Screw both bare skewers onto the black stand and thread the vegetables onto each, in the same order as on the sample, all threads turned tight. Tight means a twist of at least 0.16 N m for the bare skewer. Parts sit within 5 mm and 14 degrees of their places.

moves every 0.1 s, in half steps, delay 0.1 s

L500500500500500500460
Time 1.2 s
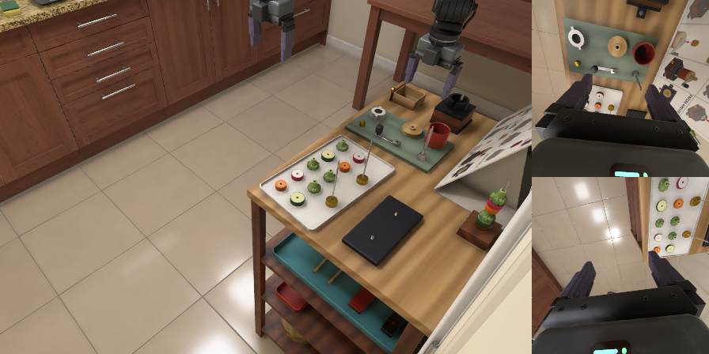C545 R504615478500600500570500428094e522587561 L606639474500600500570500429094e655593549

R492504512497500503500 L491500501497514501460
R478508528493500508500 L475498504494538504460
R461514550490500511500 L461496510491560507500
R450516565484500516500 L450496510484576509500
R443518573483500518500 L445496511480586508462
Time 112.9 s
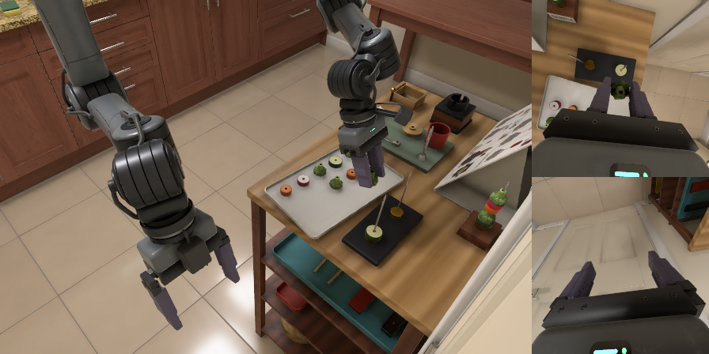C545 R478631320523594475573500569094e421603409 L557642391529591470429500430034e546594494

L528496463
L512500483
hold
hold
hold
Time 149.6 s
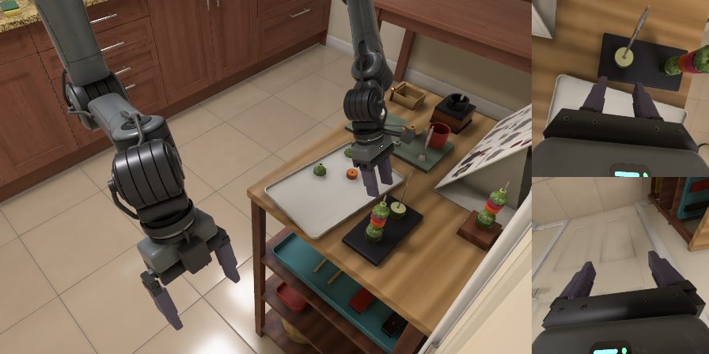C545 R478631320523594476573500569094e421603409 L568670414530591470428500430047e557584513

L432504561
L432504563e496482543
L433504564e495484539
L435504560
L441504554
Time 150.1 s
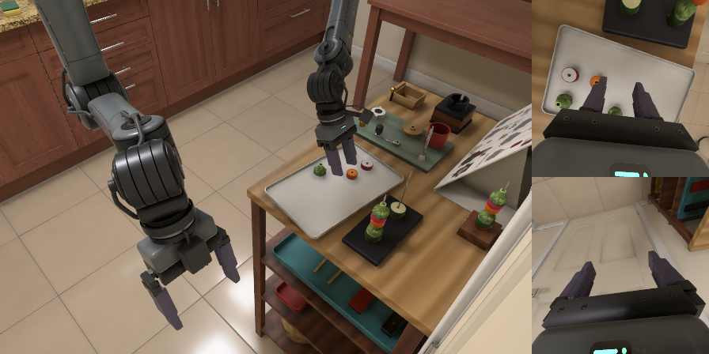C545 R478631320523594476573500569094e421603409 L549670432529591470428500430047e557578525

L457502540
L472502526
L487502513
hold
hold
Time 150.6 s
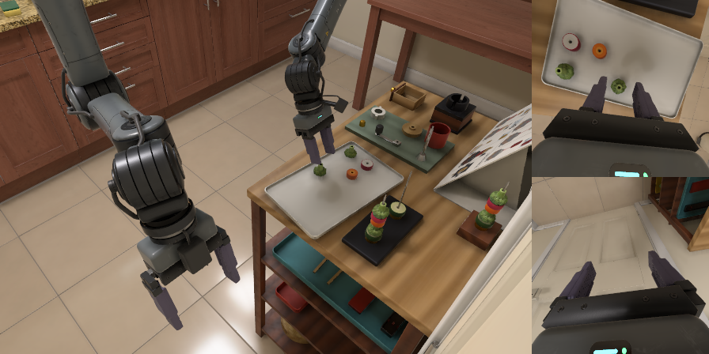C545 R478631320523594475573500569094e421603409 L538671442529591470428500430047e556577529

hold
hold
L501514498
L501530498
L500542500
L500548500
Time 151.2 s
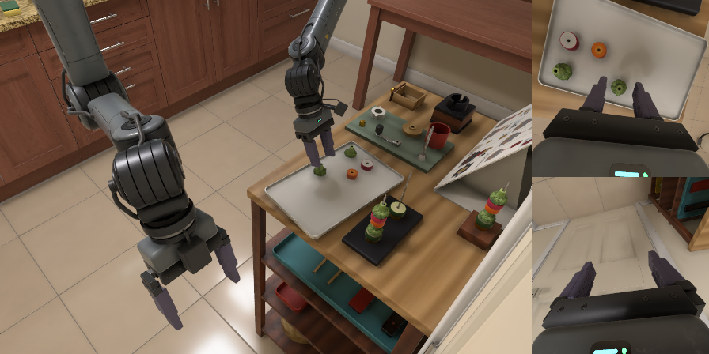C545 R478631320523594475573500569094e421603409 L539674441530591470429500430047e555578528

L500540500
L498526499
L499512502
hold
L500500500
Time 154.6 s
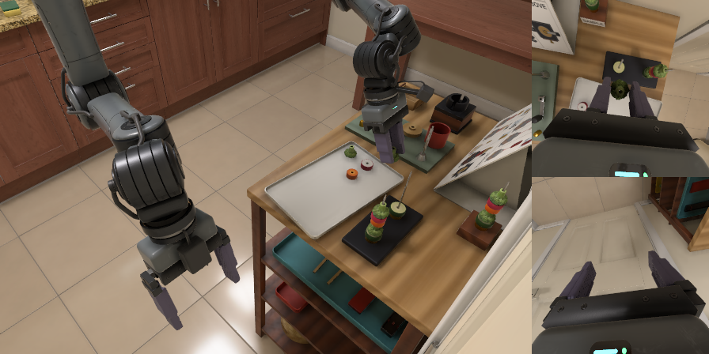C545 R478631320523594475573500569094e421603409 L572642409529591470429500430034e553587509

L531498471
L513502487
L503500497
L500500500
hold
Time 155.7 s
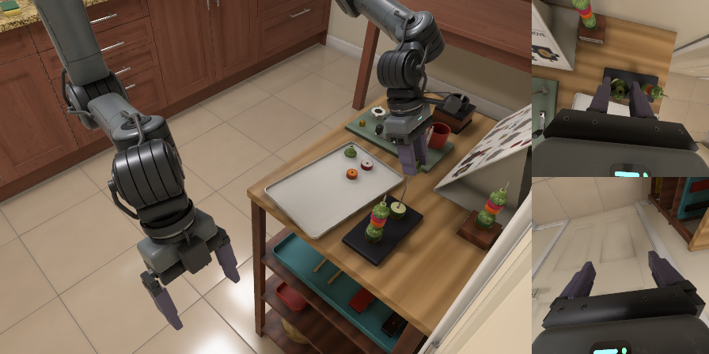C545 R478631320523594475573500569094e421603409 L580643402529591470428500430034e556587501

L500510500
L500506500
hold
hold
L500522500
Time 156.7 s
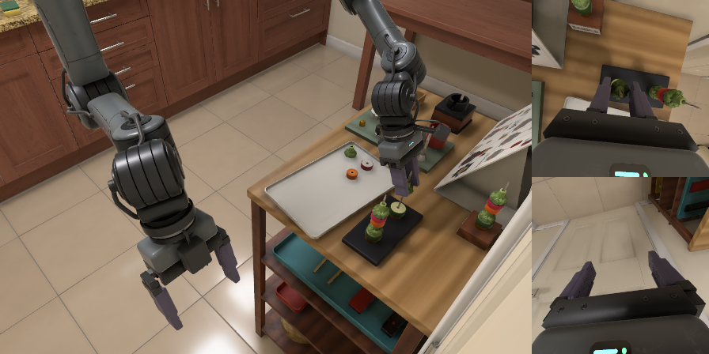C545 R478631320523594475573500569094e421603409 L580661402529591470429500430034e557586502

L500558500
L500538500500500500510
L500518500
hold
L500500500
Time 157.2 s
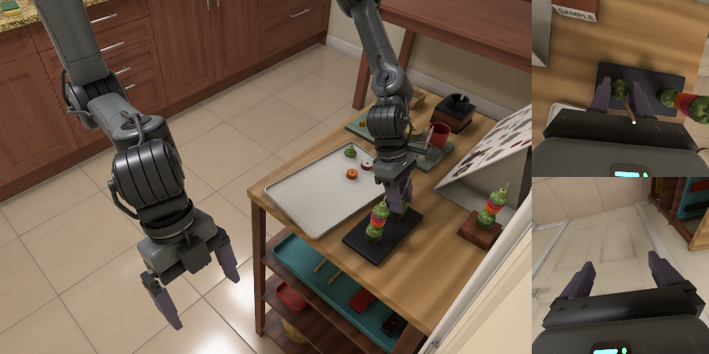C545 R478631320523594475573500569094e421603409 L580673402529591470428500430034e557587499

hold
hold
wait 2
L481492517
L464484536
L453480558
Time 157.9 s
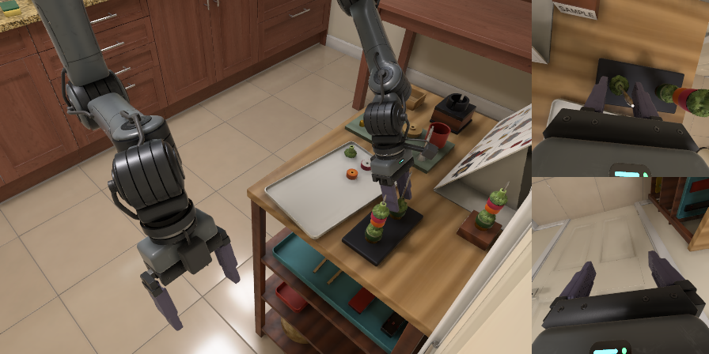C545 R478631320523594475573500569094e421603409 L579672403529591470428500430045e556586501

L446480570500500500497
L450492582e498478580
L458504589e498472578
L463508589
L467510584
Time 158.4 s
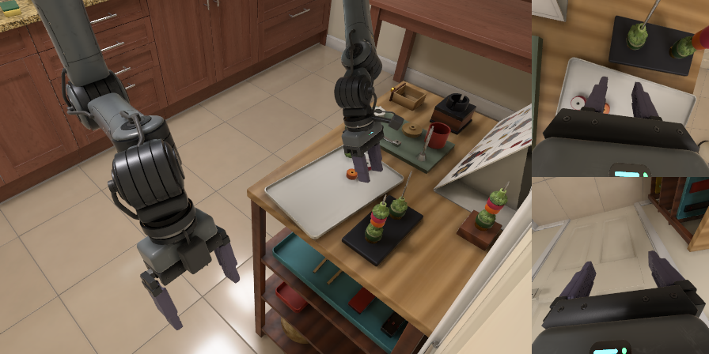C545 R478631320523594476573500569094e421603409 L565669426529591470428500430041e556581521

L476508564
L486506542
L493504519
hold
hold
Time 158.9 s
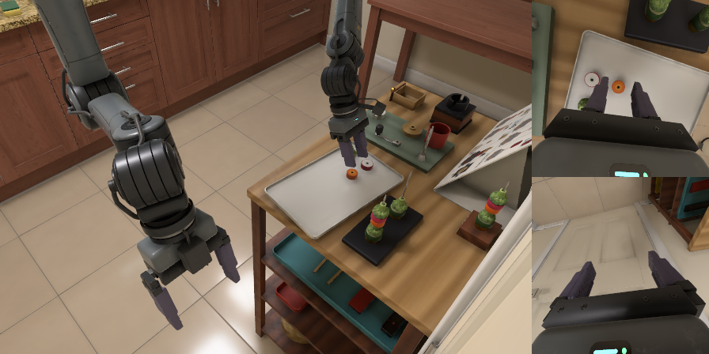C545 R478631320523594476573500569094e421603409 L560671438529591470429500430042e557574531

hold
hold
L500514500
L500530500
L500542500
L500548500
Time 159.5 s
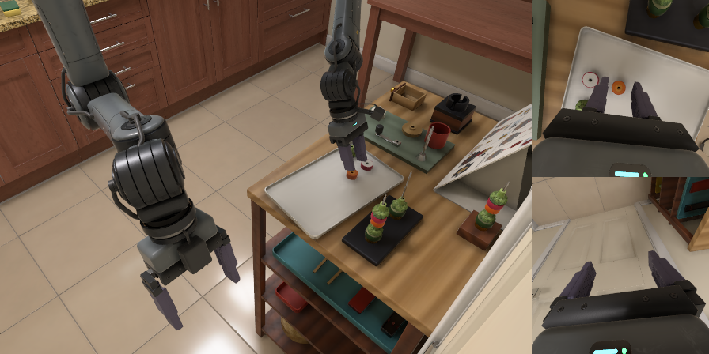C545 R478631320523594475573500569094e421603409 L560675438529591470428500430042e556576530

L500540500
L500526500
L499512502
hold
L500500500
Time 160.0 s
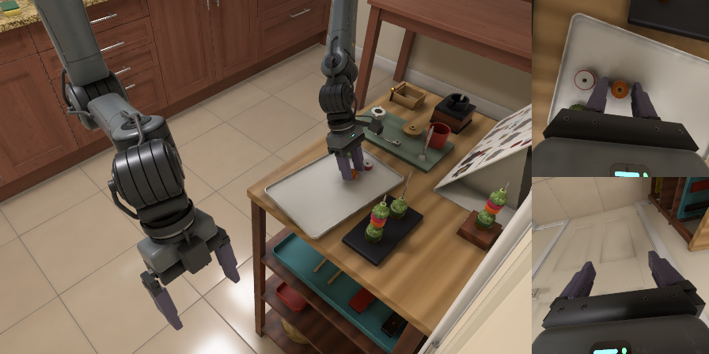C545 R478631320523594475573500569094e421603409 L560683438529591470428500430042e554579527

L500500500500500500482
hold
L500500500
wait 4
L500500500500500500494
hold
hold
L500476500
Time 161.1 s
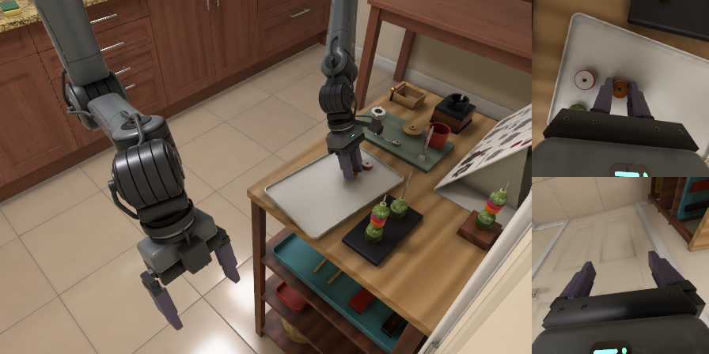C545 R478631320523594475573500569094e421603409 L560683438529591470428500430028e554579527

L503448497
L512428485
L516418472
L524418455
L529422447500500500500
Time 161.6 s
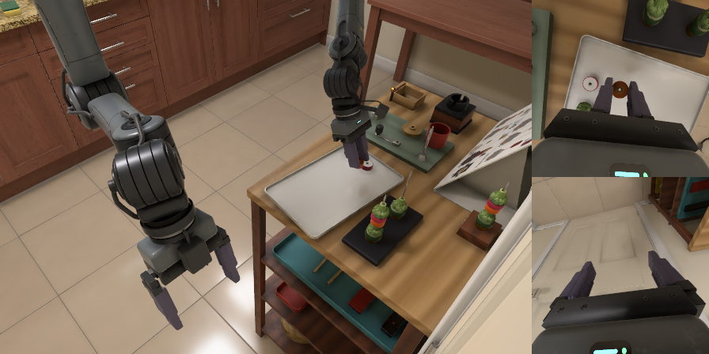C545 R478631320523594475573500569094e421603409 L562668435530591470428500430028e558574530

L530424443e500518470
L533426442
L534434438
L538442433
L541460425
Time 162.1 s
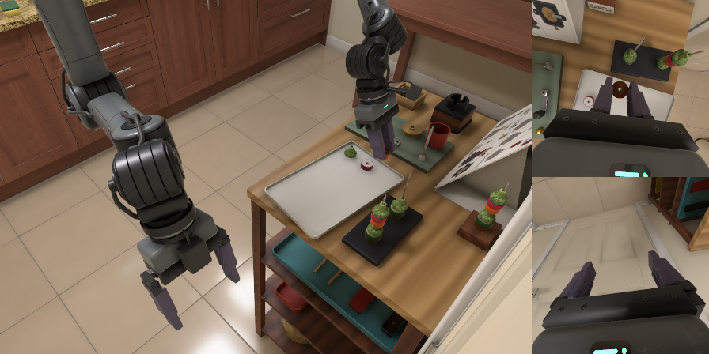C545 R478631320523594475573500569094e421603409 L570647419530590469428500430028e559579520

L541478423
L533492442
L521498463
L508500482
L502500494
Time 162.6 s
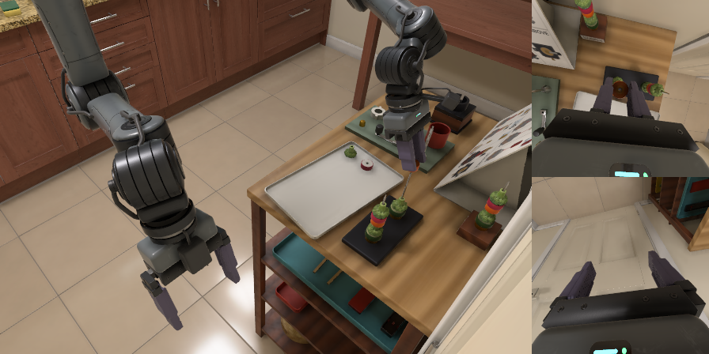C545 R478631320523594475573500569094e421603409 L580641402529591470428500430028e560584501

hold
hold
hold
hold
L500504500
L500508500
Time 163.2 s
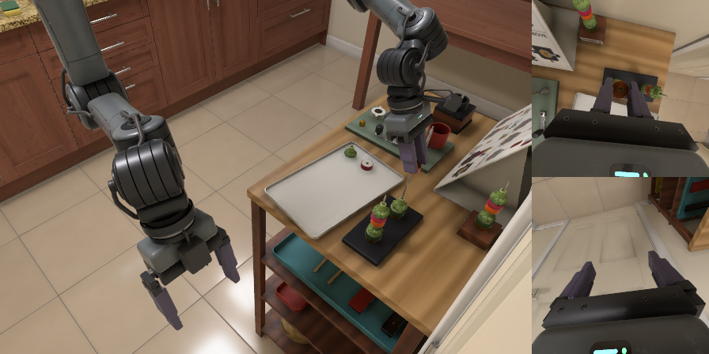C545 R478631320523594475573500569094e421603409 L580641402530591470428500430028e560584501

L500510500
L499510502
L499508502
L500508500
hold
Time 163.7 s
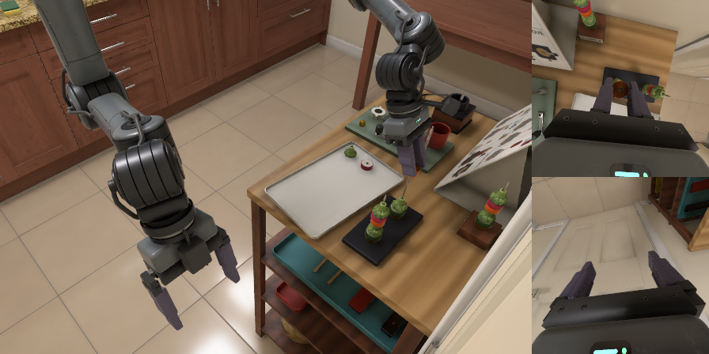C545 R478631320523594475573500569094e421603409 L580644402530591470428500430028e561583501

hold
hold
L500524500
L500550500
L500572500e495502507
L500582500
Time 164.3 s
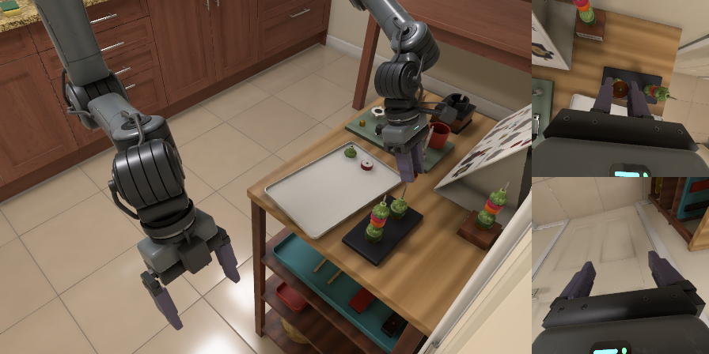C545 R478631320523594475573500569094e421603409 L580650402529591470428500430028e561583502

L498568499
L500540500498500499511
L500520500
hold
hold
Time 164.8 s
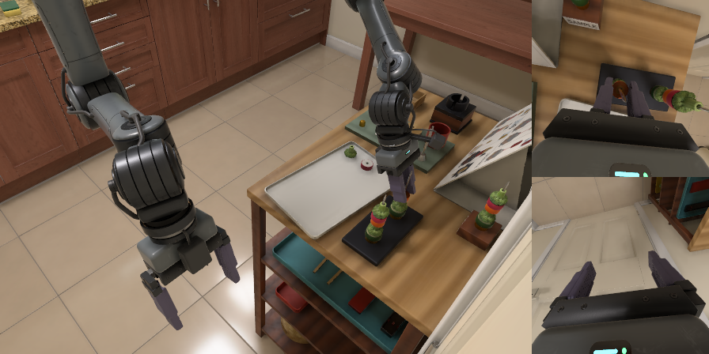C545 R478631320523594475573500569094e421603409 L580665402530591470429500430030e560584501

hold
hold
L486492516
L469484534
L458482555
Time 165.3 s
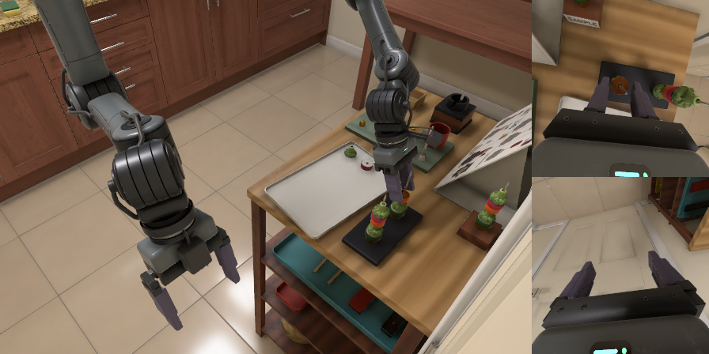C545 R478631320523594475573500569094e421603409 L578663404530591469428500430039e560584503

L455484569500500500505
L471500583
L489516587
L501524589
L503528590e501462564
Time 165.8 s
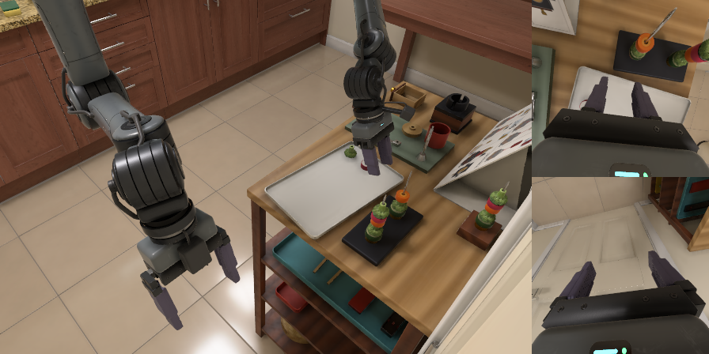C545 R478631320523594476573500569094e422603409 L570663425530590470429500430044e561577521

L505530589
L503528582
L504518561
L501512539
L500506517
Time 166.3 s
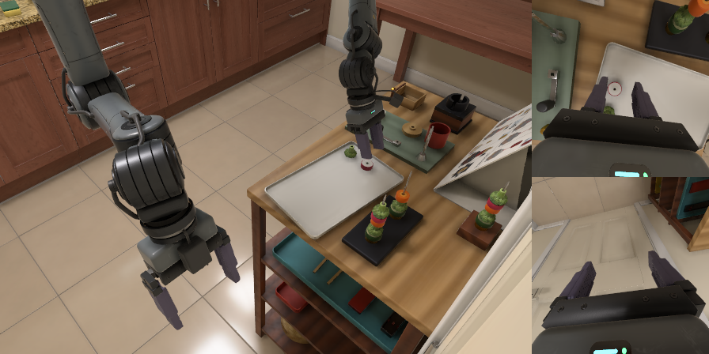C545 R478631320523594476573500569094e422603409 L571670446530590469429500430044e561567535

hold
hold
L500500500
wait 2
L500514500
L502532501
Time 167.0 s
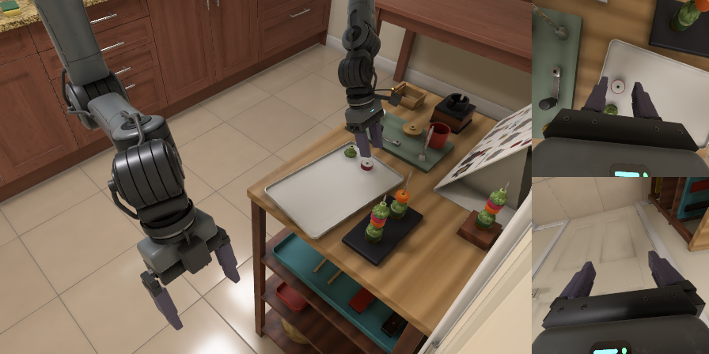C545 R478631320523594475573500569094e421603409 L571671447530590469429500430044e561566536

L500544500
L500548500
L500540500
L502526501
L501512503
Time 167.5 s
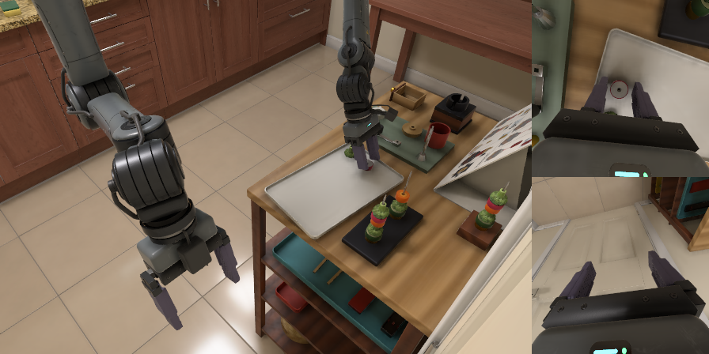C545 R478631320523594475573500569094e421603409 L571681447529591469429500430044e558572533

hold
hold
L500500500500500500482
hold
hold
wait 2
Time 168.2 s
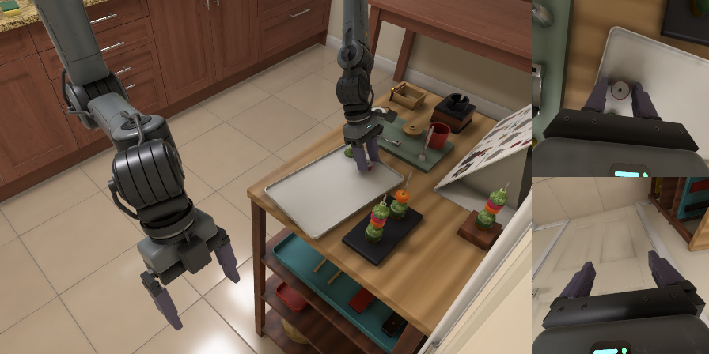C545 R478631320523594475573500569094e421603409 L572683448530590469429500430036e558573532

hold
hold
L500500500500500500494
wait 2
L501474498
L500446494
L505426480
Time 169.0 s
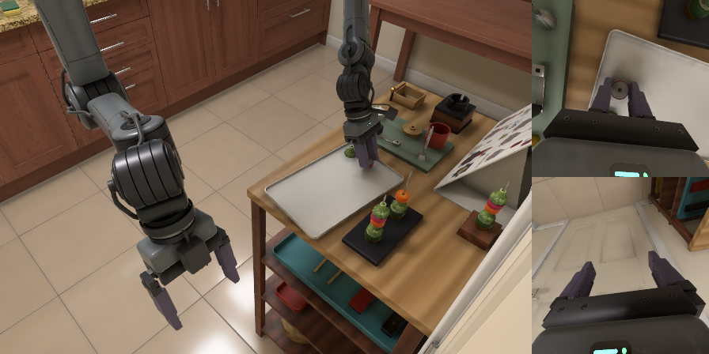C545 R478631320523594475573500569094e421603409 L572679447530590469429500430031e559572533

L507418460
L511418443
L515424431
L513428426
L514428424
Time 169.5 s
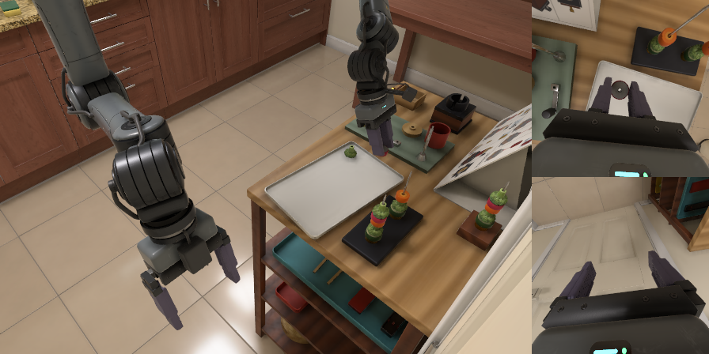C545 R478631320523594475573500569094e421603409 L574657433530590469428500430031e564567531

L516434423502500501500
L515442419
L516460412
L516476410
L514490429
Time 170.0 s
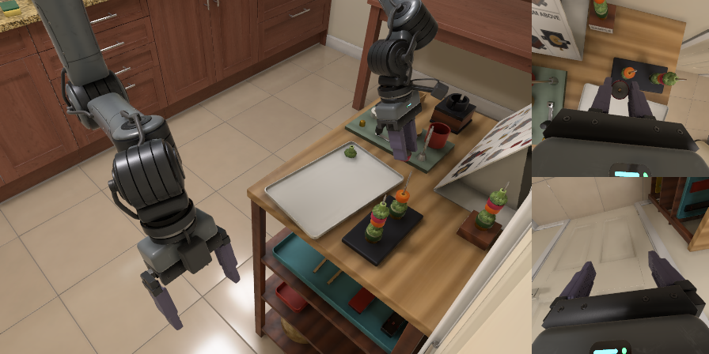C545 R478631320523594475573500569094e421603409 L579642411529591470428500430031e566576512

L507498454
L503502480
hold
hold
L500500500
hold
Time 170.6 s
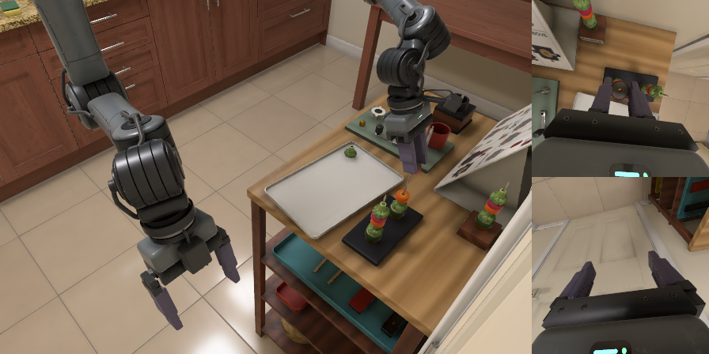C545 R478631320523594475573500569094e421603409 L580641402529591470428500430031e566579500

hold
L500502500
L500506500
L500508500
L500510500
L500510500
L500508500
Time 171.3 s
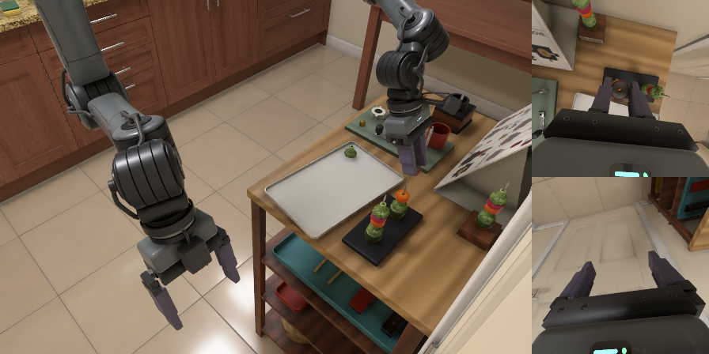C545 R478631320523594475573500569094e421603409 L580643402529591470428500430031e566579500

L500506500
hold
hold
hold
L500518500
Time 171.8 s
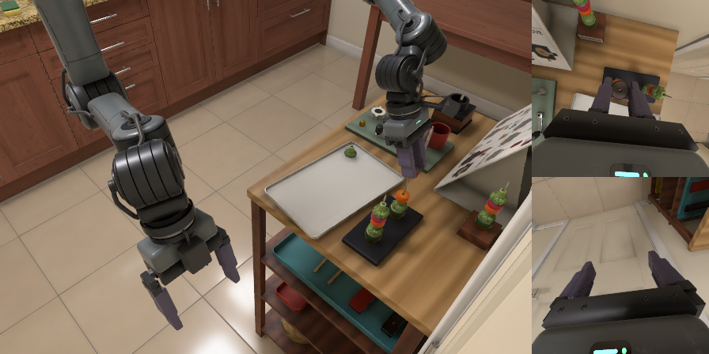C545 R478631320523594475573500569094e421603409 L580645402529591470428500430031e565579501

L500540500
L500558500
L500566500
L500554500
L500534500498500499511e493508502
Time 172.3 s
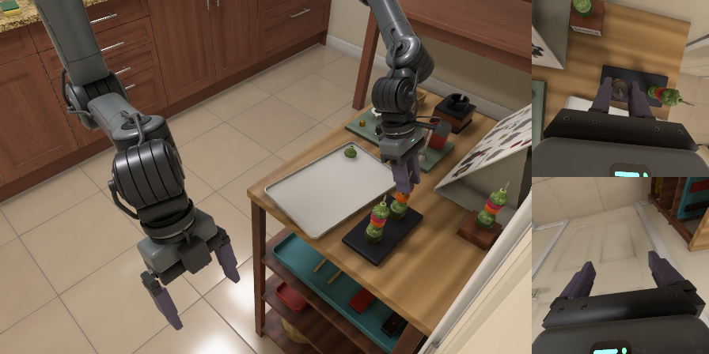C545 R478631320523594475573500569094e421603409 L580658402529591470428500430031e565580501

L500516500
hold
hold
L500500500
hold
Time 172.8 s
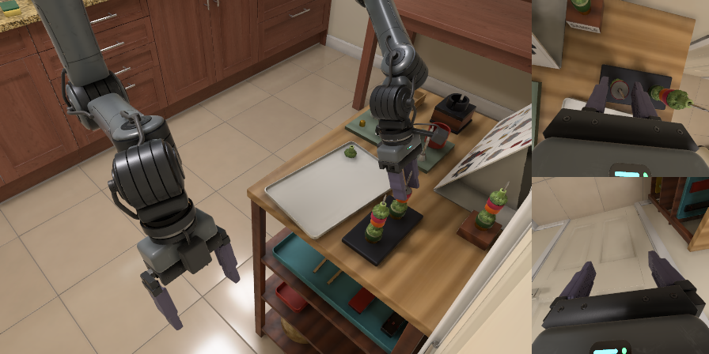C545 R478631320523594475573500569094e421603409 L580661402530591470428500430042e564581501

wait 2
L484492516
L467484535
L455482556
L452484572500500500505
L460500584
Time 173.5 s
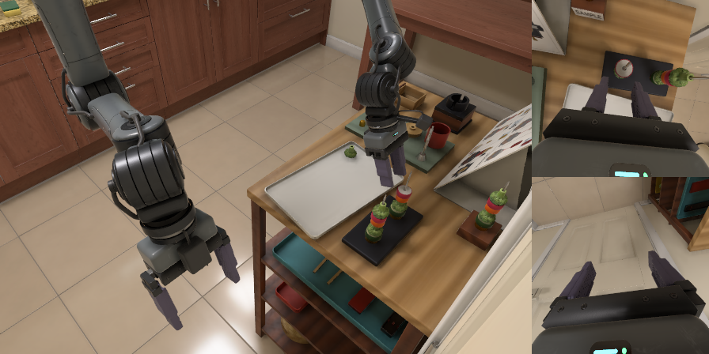C545 R478631320523594476573500569094e421603409 L573658411530590469428500430042e564579508

L473518590
L482528593
L484530594
L485530592
L485530592
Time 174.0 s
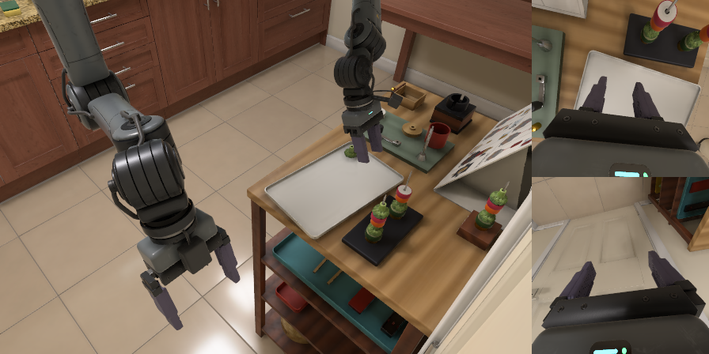C545 R478631320523594476573500569094e421603409 L566663437530591470429500430047e565569528

L488528591
L488526585
L490520564
L492514542
L496506518
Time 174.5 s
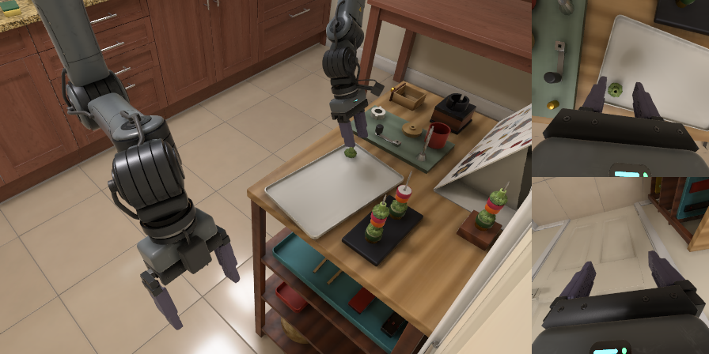C545 R478631320523594476573500569094e421603409 L562670458529591470429500430047e564560539

L501502504
hold
hold
hold
L500514500
L500530500
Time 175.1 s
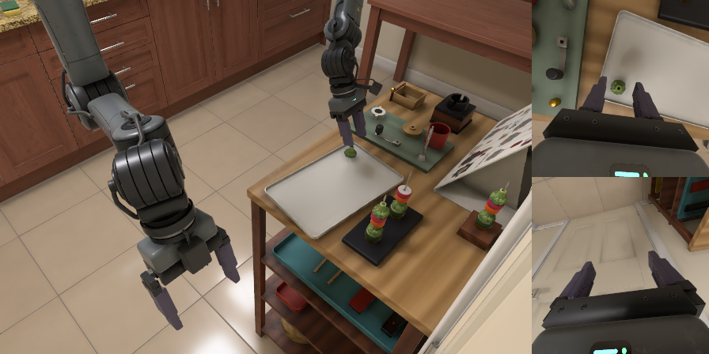C545 R478631320523594475573500569094e421603409 L562671460530591470428500430047e564559540

L499544502
L499548502
L499540502
L500526500
L500512500
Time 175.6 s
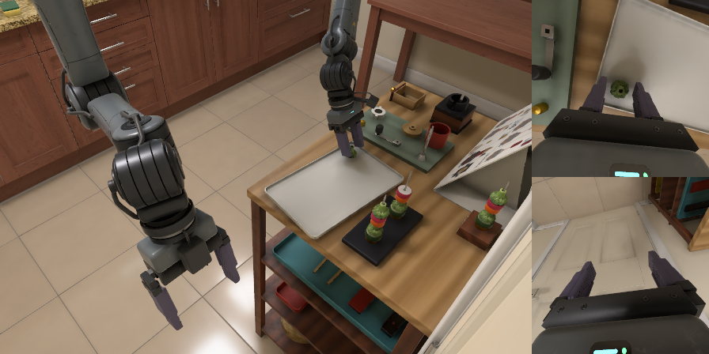C545 R478631320523594475573500569094e421603409 L562681460530591469429500430047e561566537

hold
hold
L500500500500500500482
hold
hold
hold
